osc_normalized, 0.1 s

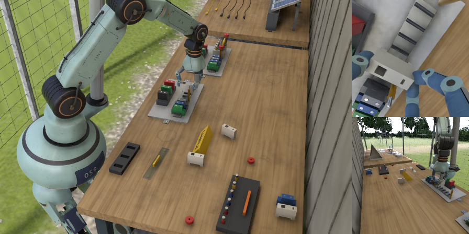R 172 499 70, -1 1 -100, 94 34 -1, 35, tips 0 -59 146, 6 7 145, -5 6 145. Base. Camera 895 -664 935, -46 65 -60, 82 57 0

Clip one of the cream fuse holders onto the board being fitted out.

[0.000, 0.000, -0.022, 0.000, 0.000, 0.000, 0.49, 0.000, 0.008, 0.000, -0.001, -0.006, -0.007, 0.001, 0.000, -0.007, 0.000, 0.000, 0.000]
